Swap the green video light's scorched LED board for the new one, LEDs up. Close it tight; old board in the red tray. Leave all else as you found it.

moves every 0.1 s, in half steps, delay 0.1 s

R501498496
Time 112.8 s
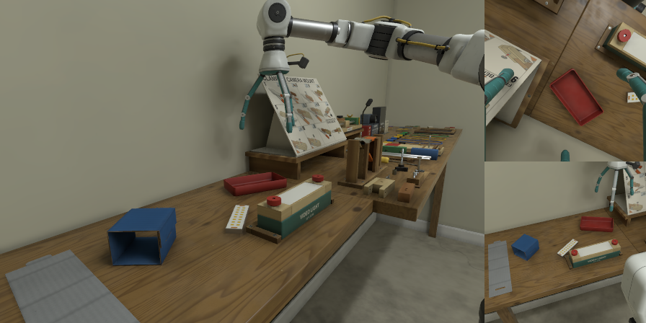C513 R522518445500600500432500427175t500404700i583548700m417548700e608458465

R501498494t500506500i495497500m505497500
R504500491t500512500i490494500m510494500
R507500485500498500500t500512500i490494500m510494500
R510502482t500511500i491495500m509495500
R510502480t500511500i490495500m510495500
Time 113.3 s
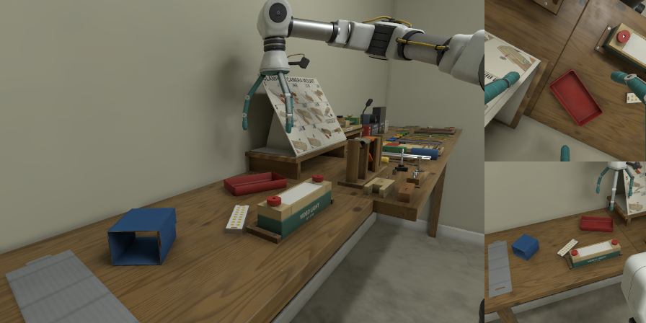C513 R523519444500600500432500427157t500415700i573542700m427542700e608458465

R510502478500498500500t500511500i491495500m509495500
R511502476t500511500i491495500m509495500
R511504474500496500500t500511500i491494500m509494500
R514504472t500511500i491494500m509494500
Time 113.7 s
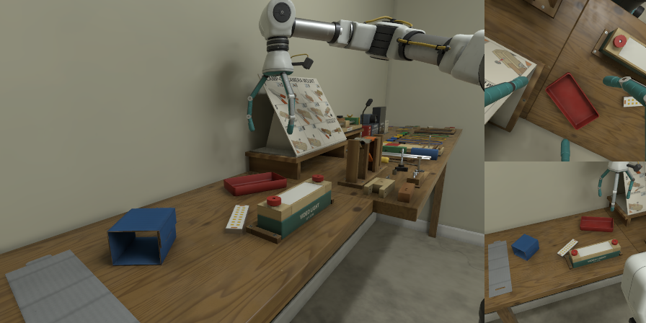C513 R524519442500600500433500426133t500428700i563537700m437537700e609458465

R514506468500496500500t500511500i490494500m510494500
R515506466t500511500i490495500m510495500
R517508465500496500500t500511500i490495500m510495500
R517508465500496500500t500512500i490494500m510494500
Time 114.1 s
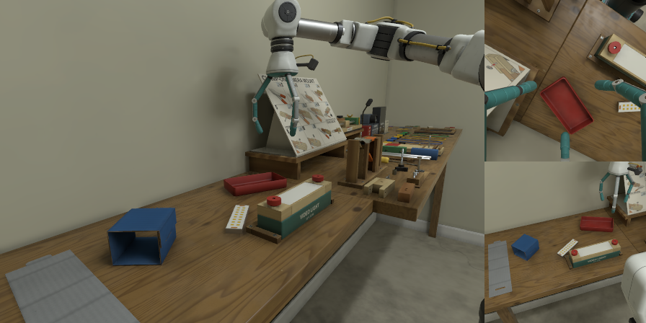C513 R526520437500600500434500425104t500443700i551529700m449529700e610459465

R517510465500496500500t500512500i490494500m510494500
R517510465500496500500t500512500i490494500m510494500
R517510465500496500500t500505500i490495500m510495500
R517510465500496500500t500504500i495497500m505497500
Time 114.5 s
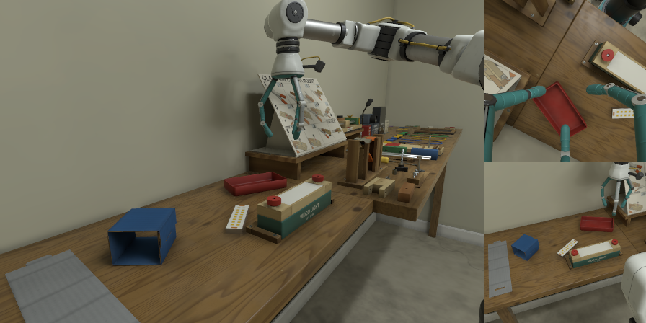C513 R530523431500600500436500423071t500460700i537521700m463521700e611459466

R519510463500496500500
R517512463500496500500t500510498i491494498m509494498
R517512465500496498500t500501500i499499500m501499500
R517514465500496498500
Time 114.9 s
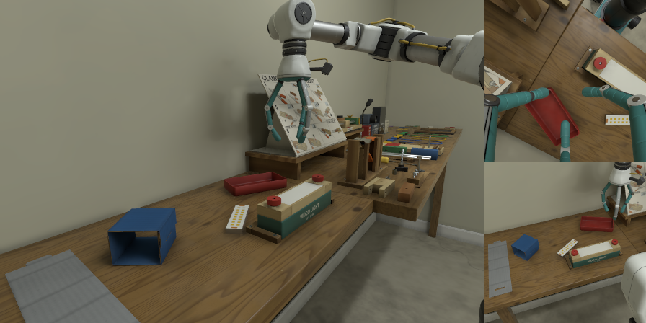C513 R533525426499600500438500422056t500466699i530517699m470517699e612459466

R517514465
R517514465500496500500t500499500
R517514465500496500500
R517514467500496500500
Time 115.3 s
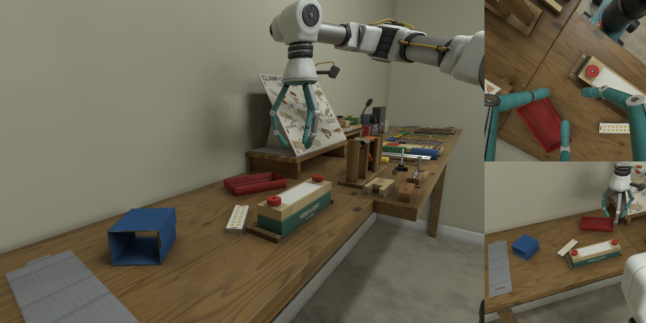C513 R536527420500600500440500420058t500465700i531517700m469517700e611460466

R517514467500496500500
R516516469500496500500
R516516469500496500500e506502503
R514516470498496500500
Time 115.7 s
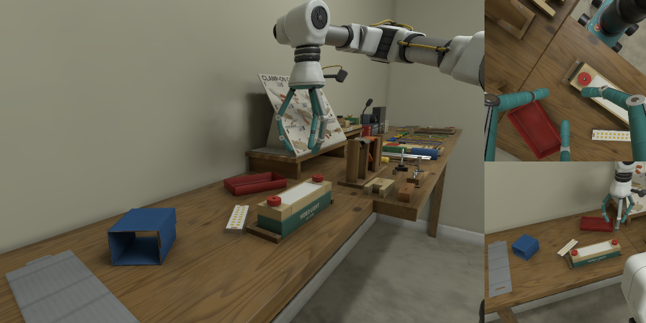C513 R538530416500600500441500419058t500465700i531517700m469517700e610461466

R514516472
R511514474500496500500
R511516476
R510514478
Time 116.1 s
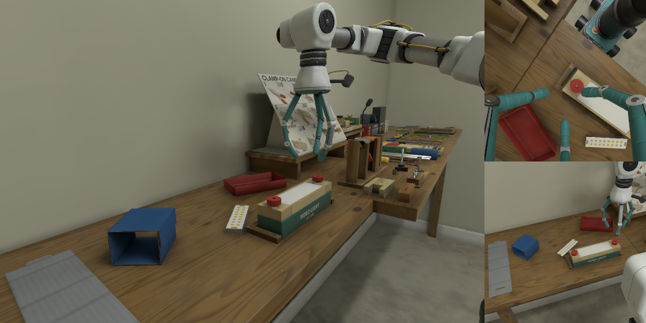C513 R541533411500600500443500418058t500465700i531517700m469517700e610461466

R510516480500498500500
R510516482
R507514483500498500500
R505514485500498500500
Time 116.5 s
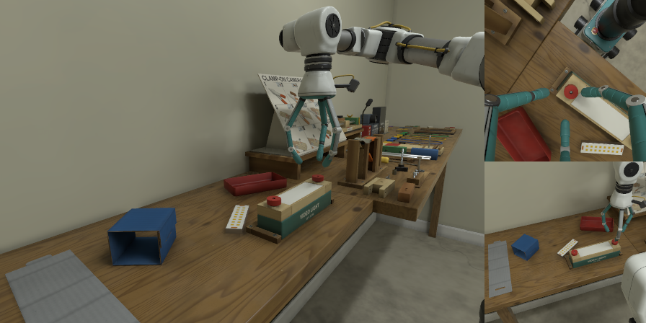C513 R542536408500600500444500417058t500465700i531517700m469517700e609461466

R505512485500496500500
R505512487
R504510489
R504508491
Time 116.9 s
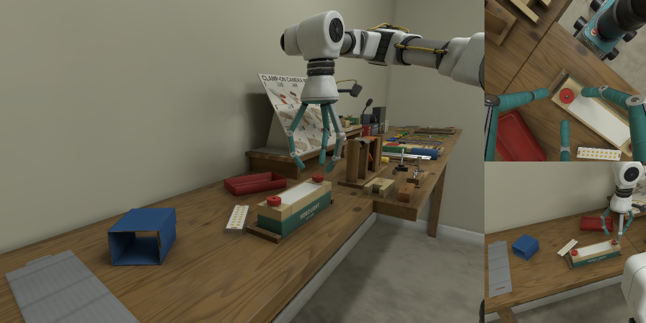C513 R543539406500600500446500416058t500465700i531517700m469517700e608462466

hold
hold
hold
hold
hold
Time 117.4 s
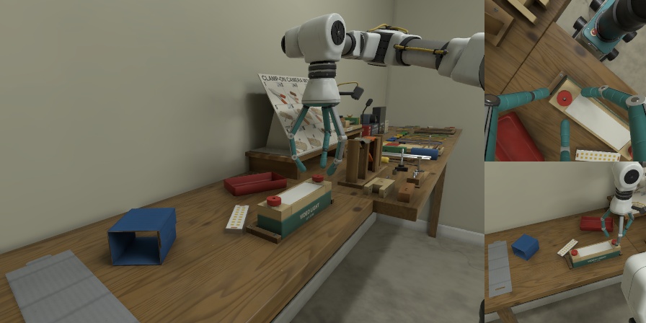C513 R544540405500600500446500416058t500465700i531517700m469517700e607463466

hold
R501496496
hold
hold
R499498496
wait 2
R501500496500496500500t500501500i499500500m501500500
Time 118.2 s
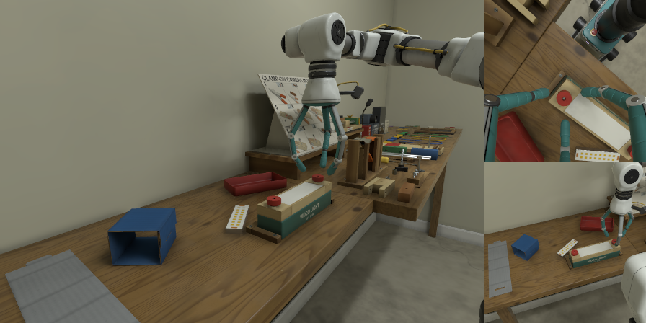C513 R544540405500600500446500416058t500465700i531517700m469517700e607463466

R500508498500484500500t500506500i494497500m506497500
R500518500500470500500i495497500m505497500
R498528500500472500500t500506499i492495498m508495498
R498534498t500502500i498499500m502499500
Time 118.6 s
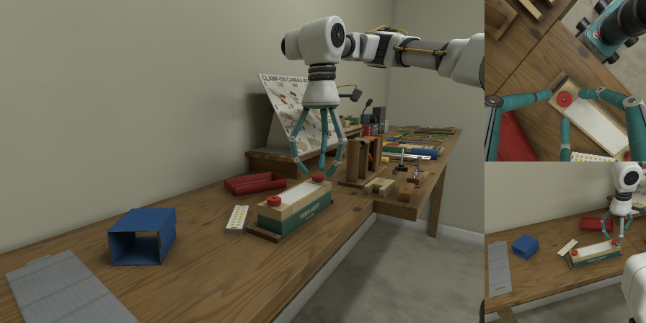C513 R544542405500600500455500411047t500470700i526515700m474515700e607464466

R500526498t500506500i495497500m505497500
R501514496t500511501i492495501m508495501
Rt500512500i490494500m510494500
Rt500506498i492495498m508495498
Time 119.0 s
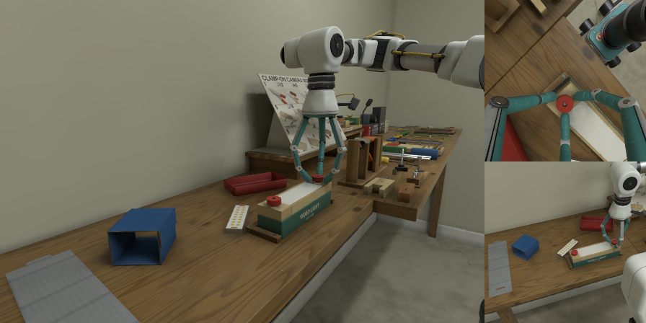C513 R544546405500600500459500409028t500480700i518510700m482510700e607467467

Rt500512495i485492494m515491494
R499498496500492500500t500516493i480489491m521488491
R500496498500450500500t500516495m519489492
R500496498500404500500t500512497i487492495m514491495e506508503
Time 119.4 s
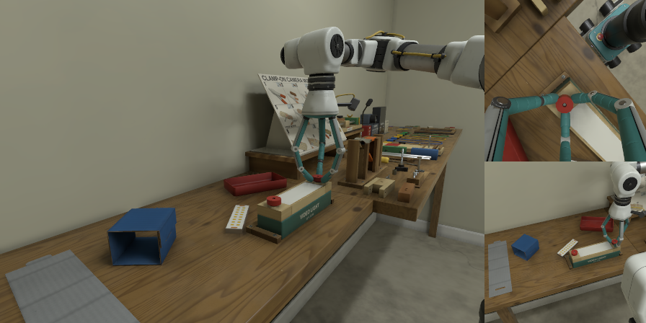C513 R544546405500600500462500408021t500482698i514508698m485509699e606467467

R498496498500368500500i487491495m515491494
R499496496502352500500i488490495
R499496496502348500500
R499496496500346500500
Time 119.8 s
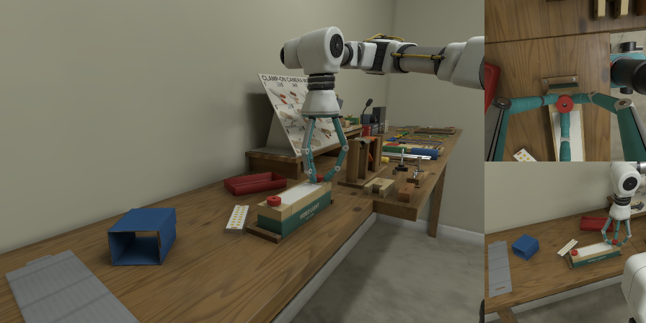C513 R544546405500600500534500406021t500482699i514509699m485508699e606469467

R499496496500346500500e501522504
R501496496500346500500t500514495i484489493m516490493
R499496496500348502500t500516494i482487492m519488492
R499496496500348500500t500518494i479486491m521486491e505518505
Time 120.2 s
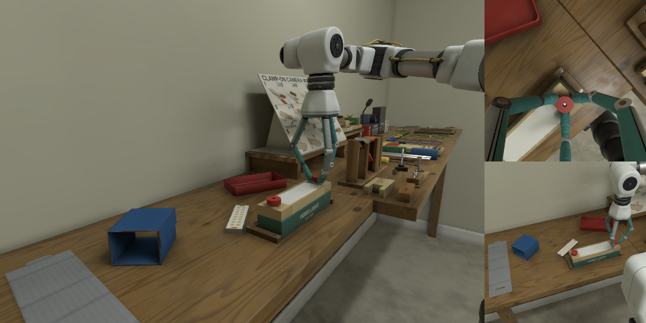C513 R544546405500600500594500467021t500482699i514508699m486508699e605473468

R501496496500346500500
R499496496500346500500t500517494
R501496496500346500500t500511497i487489495m514490495
R501496496500346500500t500513496i485487493m516489493e507516505
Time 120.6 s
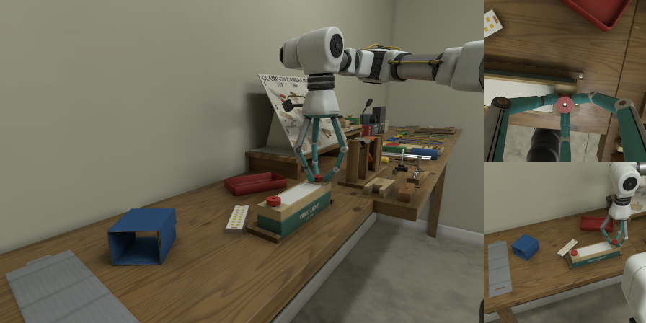C513 R544546405500600500585500552021t500483698i514509699m486509699e605476468

R501496496500346500500t500511496i488489494m514490494
R501496496500346500500
R501496496500348500500
R499496496500348500500t500512497e507516505
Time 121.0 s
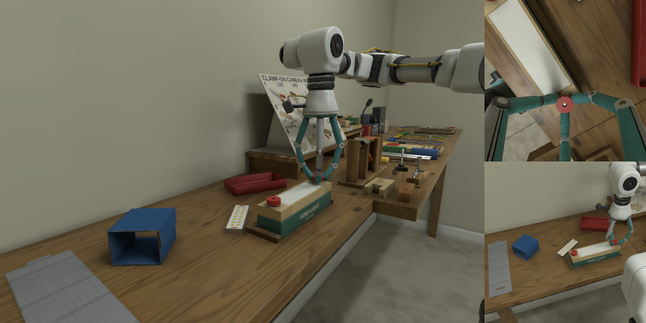C513 R544546405500600500513500599021t500482698i514508698m485508699e604479468

R501496496500346500500i488489495
R501494496500346500500
R501496496500346500500
R500496498500346500500t500510497i490491496m512492496e507512503
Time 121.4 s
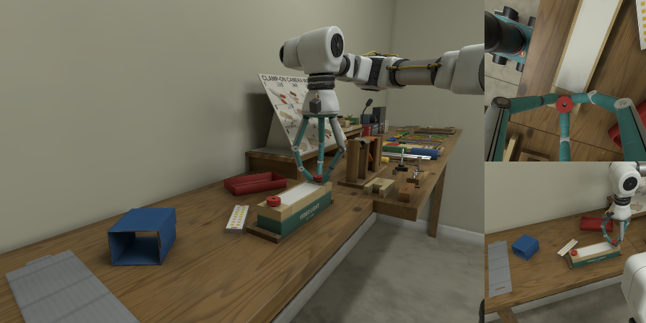C513 R544546405500600500431500572021t500482699i514508699m485508699e604482468

R500496498500346500500t500503499i496497499m504497499
R500496498500356500500t500499500i500501500m499500500
R500496498500396500500t500499500i501501500m499501500
R500496498500452500500t500498500m498501500
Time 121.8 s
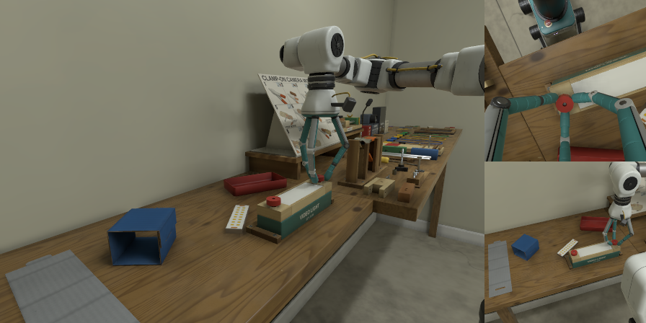C513 R544546405500600500400500495024t500481699i515510699m484508699e604484469

R500498498500528500500t500498500i502499499m498502500
R500498498500592500500t500497500i503500499m497502500e506490499
R500498498500632500500t500498500
R501498496500648500500i502501500m498501500
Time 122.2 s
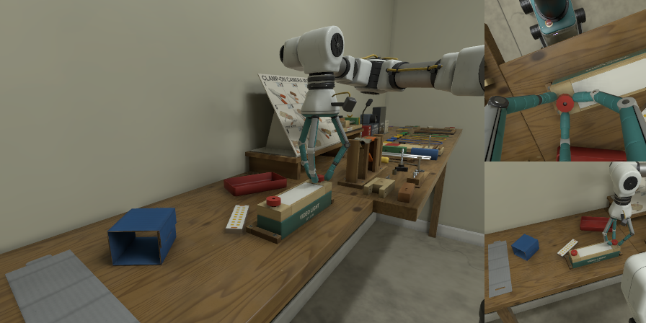C513 R544546405500600500401500512030t500477699i518510698m482510699e604484469

R501498496500652500500t500499500i502501501m498501500e510486502
R501498496500652500500
R500498498500654500500m499501500
R501498496500654500500i501501500
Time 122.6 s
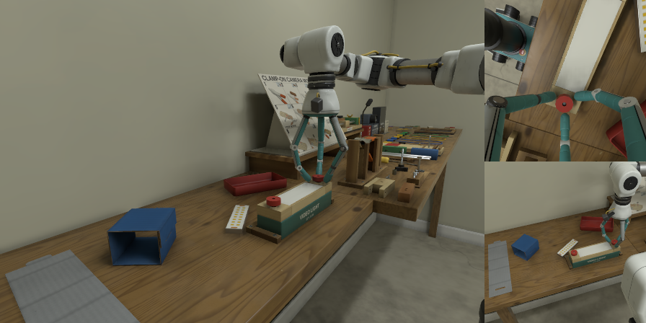C513 R544546405500600500446500584034t500476699i520512699m480512699e604481469

R500498498500654500500e510486502
R499498496500652500500
R499498496500652500500
R500498498500654500500e510480500
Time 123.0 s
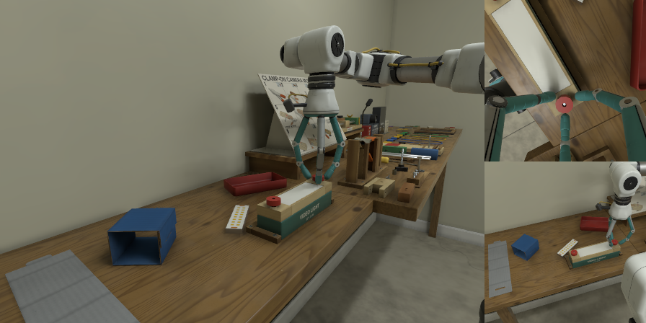C513 R544546405500600500531500595035t500476699i521512699m479512699e605479468

R500498498500654500500
R500498498500654500500
R501498496500652500500
R499498496500652500500e506484499
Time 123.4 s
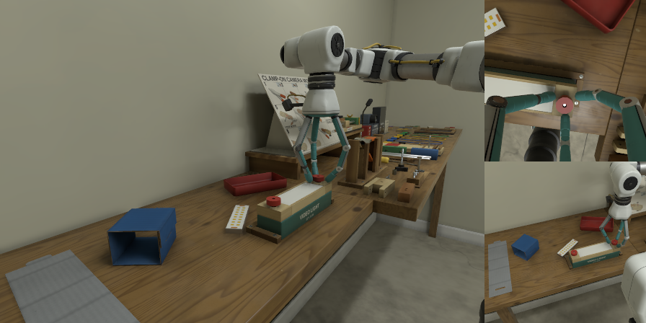C513 R544546405500600500594500535035t500476699i521512699m479512699e605476468

R501498496500654500500
R501498496500654500500
R500498498500654500500e509480498
R500498498500652500500
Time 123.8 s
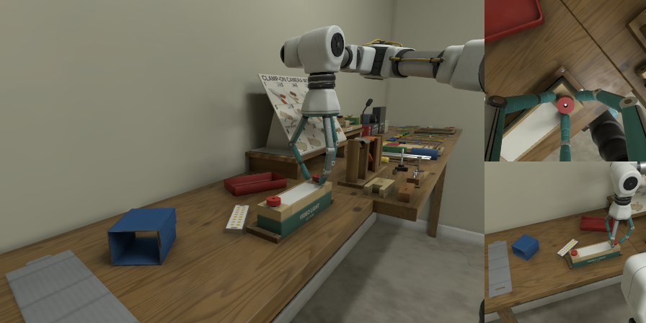C513 R544546405500600500591500459035t500476699i521512699m479512699e606473468

R498496498500652500500
R501498496500652500500t500502500i498499500m502499500
R499498496500654500500t500504500i496498500m504498500
R501498496500646500500e509476498
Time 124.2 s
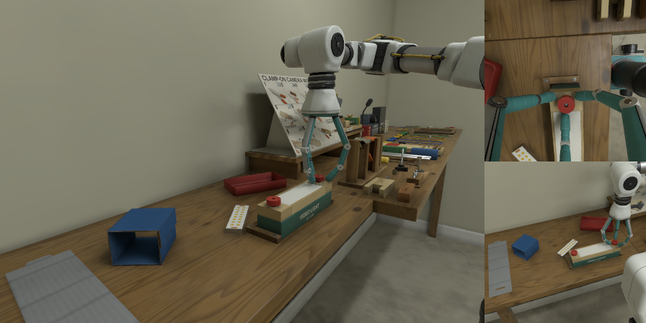C513 R544546405500600500515500401033t500477699i520512699m480511699e606470467

R500498498500604500500t500504500i496498500m504498500
R500498498500556500500t500504500i496498500m504498500
Ri496498500m503498500
Rt500503499i495497498m505497498
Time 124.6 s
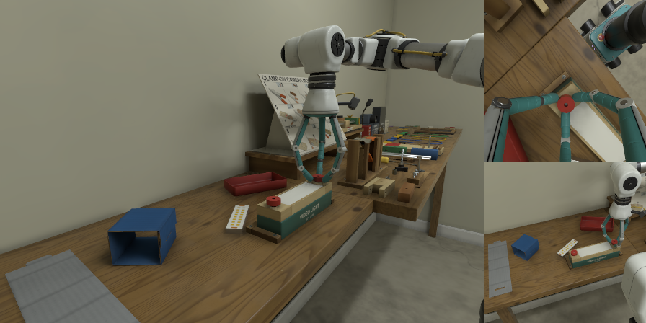C513 R544546405500600500460500408024t500482699i517510700m484510699e607466467

Rt500510496i485492494m513491494
Rt500517494i477487490m521487491
R499498496500474500500t500517494i476487490m522486491
R499498496500426500500m521487491
R501498494500384500500t500513496i479490492m518490493
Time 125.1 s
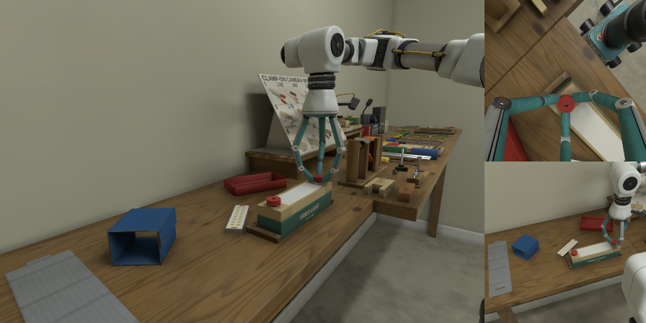C513 R544546405500600500462500408021t500484698i516509699m486508698e607466467

R501498494500358500500t500510497i484491494m515494495
R501496494500350500500i485490494m516495495e499524504
R501498494500348500500
R501498496500346500500t500513496i483488493m519494493
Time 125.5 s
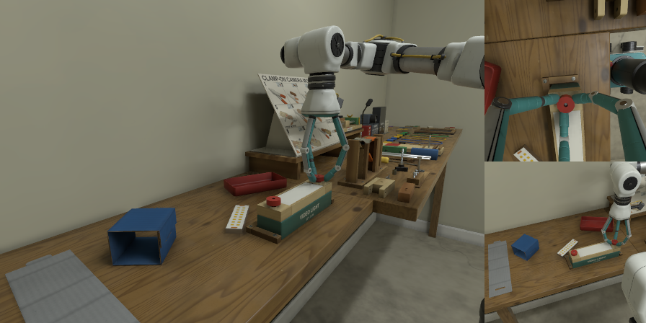C513 R544546405500600500523500403021t500483698i514510699m485507699e606470467

R501498496500346500500t500515495i480487492m521493492e500518502
R501498496502346500500t500517494i478486490m524491490
R501498496502346500500
R501498496500346500500
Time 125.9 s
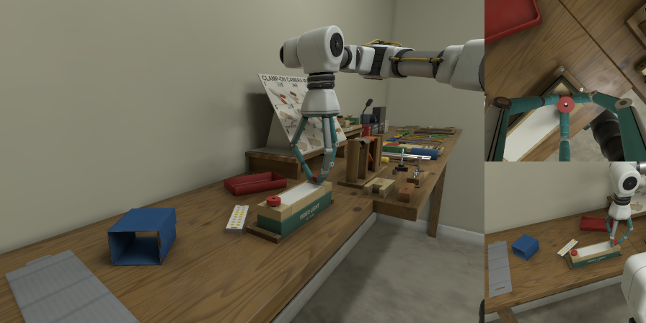C513 R544546405500600500594500467021t500484698i515509699m485507699e605473468

R500498498500348500500t500514495i480487491m521493492e505522505
R500498498500348500500t500516495i478485490m524492491
R500498498500348500500
R500498498500346500500t500514496i481486492m522493492e504516503
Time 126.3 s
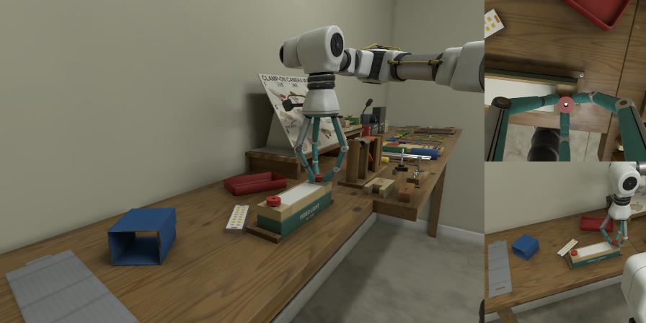C513 R544546404500600500585500552021t500484698i515509699m485507698e604477468

R500498498500346500500t500512496i483488493m519494493
R500498498500346502500t500511497i484488494m518495494
R498498498500346502500t500513496i481487492m521494493
R498498498500346500500t500510497i485489494m517496494e504516503
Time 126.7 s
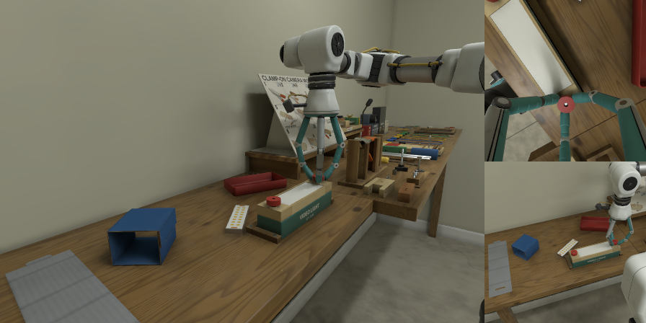C513 R544546404500600500524500597021t500484698i515509699m486508698e604479468

R498498498500346500500t500512496i483488493m519495493
R496498497500348500500t500514495i480487491m522493492
R498498498500348500500t500516495i478485490m524492491e506516503
R497498495500348500500t500508498i489492496m512496496
